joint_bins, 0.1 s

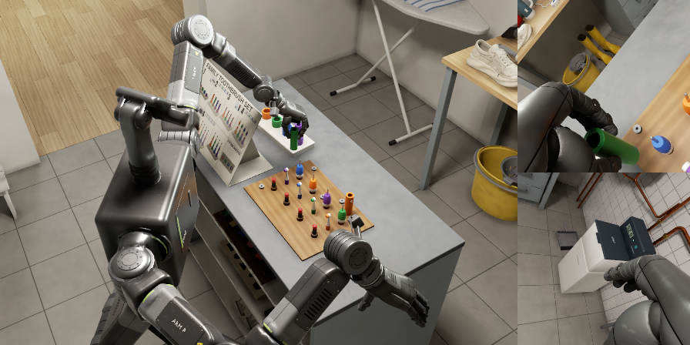R joints 93 44 -65 91 -114 90 -139, 559 -235 389, 0 0 -100, 100 0 0, 96, tips 15 -12 123, 21 106 124, 4 106 125, -13 107 122, -28 104 102. L joints 3 127 -52 110 121 -3 3, 310 577 188, 0 -1 -100, -96 -27 0, 18, tips 15 -28 125, 25 -60 126, 6 -62 125, -10 -42 56, -22 -42 51. Torso joints 383. Base. Camera 383 -918 1398, -10 73 -68, 99 11 -3

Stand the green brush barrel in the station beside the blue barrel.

128 128 128 128 128 128 128 255 128 128 128 128 128 128 128 128 128 128 128 128 128 128 128 114 134 131 123 136 133 140 9 128 128 128 128 128 128 128 128 128 128 128 128 128 128 128 128 128 128 128
